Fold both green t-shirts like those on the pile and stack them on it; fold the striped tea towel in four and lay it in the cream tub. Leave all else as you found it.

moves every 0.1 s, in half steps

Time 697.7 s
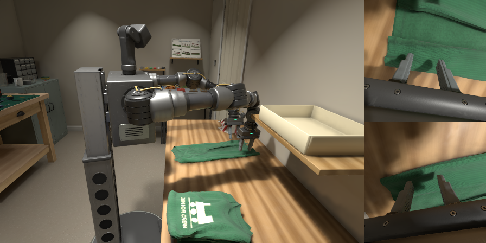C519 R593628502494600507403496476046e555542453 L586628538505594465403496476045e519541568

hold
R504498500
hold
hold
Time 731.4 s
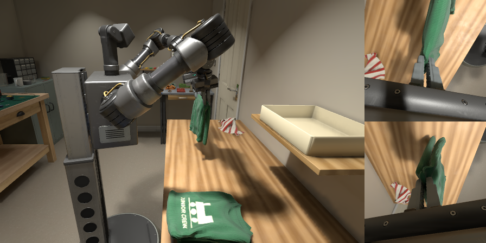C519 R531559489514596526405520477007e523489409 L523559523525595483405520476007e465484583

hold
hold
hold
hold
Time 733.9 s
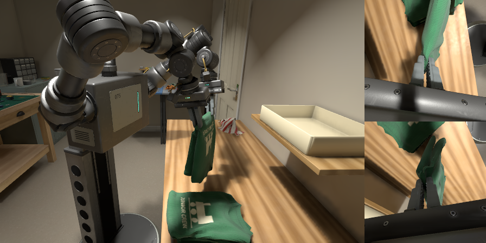C519 R514559408528596511412520544007e459489354 L530559439507595471412520544006e523484525

B500500424
B500500431
B500500438
B500500445
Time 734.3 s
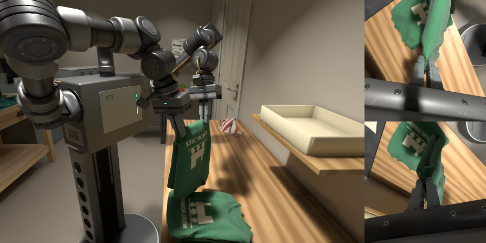C519 R500559389529595505422520560007e435489347 L521559417502595470422520560006e531484502

L500500504 B500500453
B500500463
R502500502 B500500473
L502498502 B500500484
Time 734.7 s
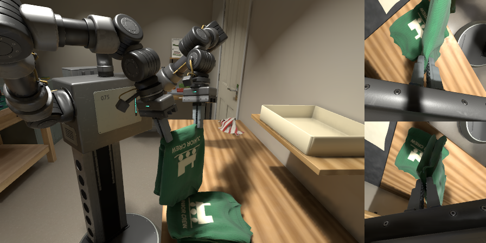C519 R492559382530595503428520567007e420489345 L515559407499595470428520567006e534484488

R504500504 L504498504
hold
hold
hold
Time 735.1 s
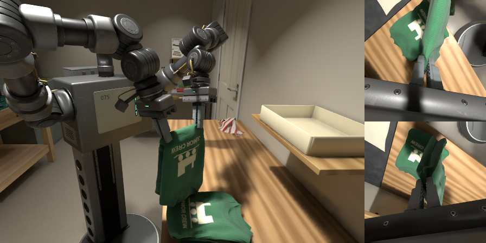C519 R491559381530596502429520568007e419489345 L515558407499595470429520568006e534484488

L498500500
hold
hold
hold
R518498495498492496500 L510498501498492498500
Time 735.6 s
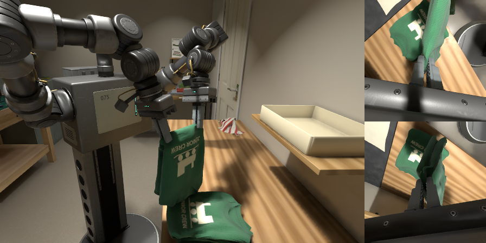C519 R491559381530596502429520568007e419489345 L515559407499595470429520567006e534484488

R535496490494484492500 L522496501498484498500
R549494485493480490500 L530494502498480496500
R551494485493480490500 L532496500498480496500
R555494485495480490500 L532496500498478496500
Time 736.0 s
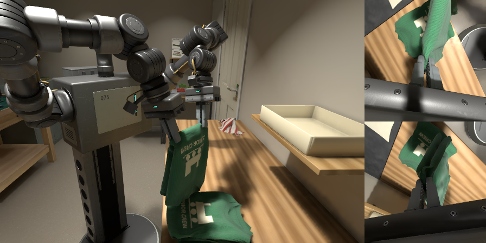C519 R499558379534594502423527558007e422490346 L520558407504595469423523559006e534483488

R553494485495478488500 L532496502498478496500
R555494485493478488500 L534496500498478496500
R557494483493478488500 L534496500496478496500
R559496485493478490500 L536496500496478496500
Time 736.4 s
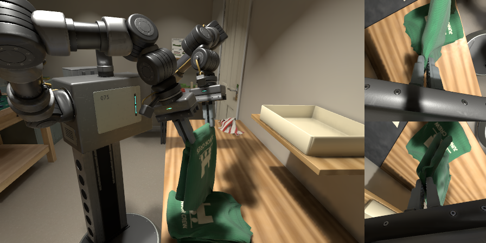C519 R509557376540591504418534546007e426492346 L526557407511594469415525547006e534483489

R559498485495478488500e520508507 L536498502496478496500
R561498485495480488500e520508507 L536498500498478494500
R561496483495480488500 L536500498498478494500
R563496484497478488500 L538498494498478494500
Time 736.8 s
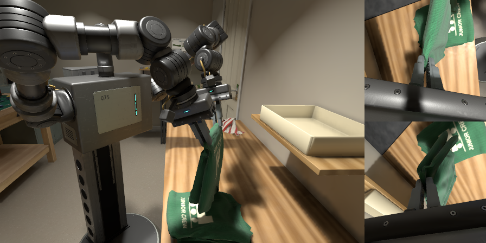C519 R521556373546589507415541533007e430494347 L533557407518593469410529534006e534483488

R567498484497478486500 L540498492498478494500
R569500482497478486500 L543500490498478494500
R569500482497480488500 L543500488498478492500
R571498484497478488500 L543500488498478492500
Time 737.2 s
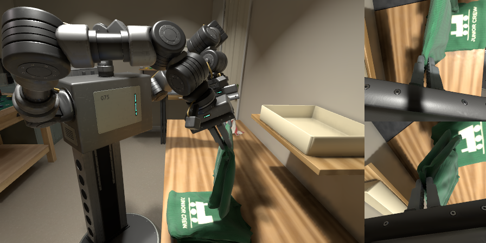C519 R532556370551585511415548521007e436498349 L540557405525592471408532522006e533484485

R571498486497478486500 L543498488498478492500
R571498486497478486500 L545498490498478494500
R571500488499480488500 L545498490498478494500
R575502492499480488500 L546500493498480492500
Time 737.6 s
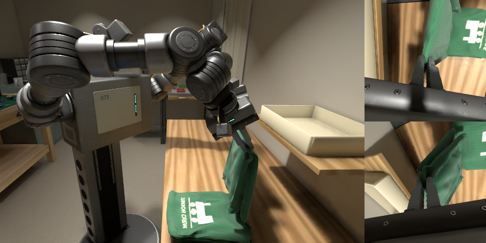C519 R547556367556581518417555507007e444503353 L549557403534591475407536507006e532484481

R574504494499482486500 L550504495500482492500e493504480
R576510496499484486500 L554512495500484492500e497508478
R572516496501486486500 L552516495500486492500
R560524499501488488500 L544524496499488490500
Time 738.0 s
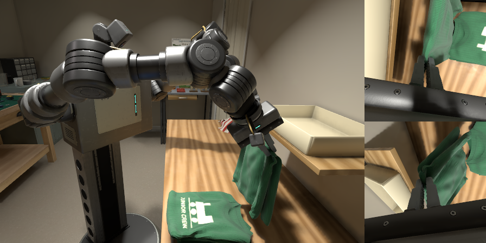C519 R561558366559576525421562498007e455510360 L559558402540589479409541497006e531486476

R546534501501490488500 L536532500500490492500
R530548502499494490500 L524548501500492492500
R516558501 L516558503
R508544498500500496500 L506546500
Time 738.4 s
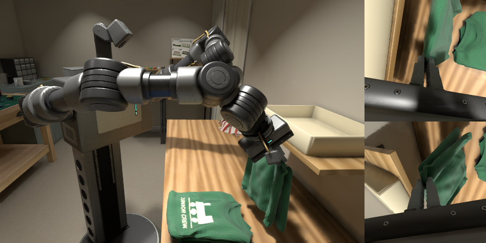C519 R568566366563573527425566494007e459518361 L564567402546587481411545493006e534491473

R502520498
hold
hold
R498498502
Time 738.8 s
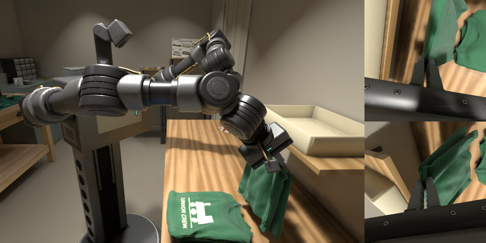C519 R568569366563572528426567494007e459520360 L565570402546587481411545493006e535492473

L500500500
hold
hold
hold
